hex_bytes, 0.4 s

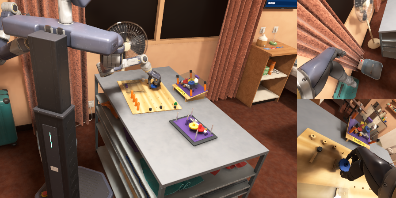R 131 875 1651, 0 100 0, 99 0 11, 26, tips 15 18 124, 15 74 125, 6 43 65, -10 41 57, -22 41 52. L -734 600 1651, 0 100 0, -28 0 -96, 96, tips 15 12 123, 21 -106 124, 4 -106 125, -13 -107 122, -28 -104 102. Base. Camera 924, 5 52 86, 99 -10 0

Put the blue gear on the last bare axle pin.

4189846F5800800800E2E8008008008008008008008177F37F58137F07FC80C7F68048047FD800800800000800800800800800800800800800800800800800800800800800800
